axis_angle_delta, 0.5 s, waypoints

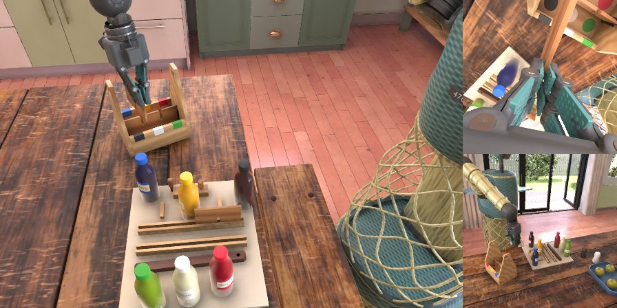R 871 -322 224, -4 18 -98, -97 -24 0, 4. Camera 941 412 741, -27 -65 -71, -92 39 0

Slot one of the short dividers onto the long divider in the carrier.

position: -0.3 -6.2 -5.3; rotation: -0.12 -0.01 -0.99 8.8; gripper: 0.0
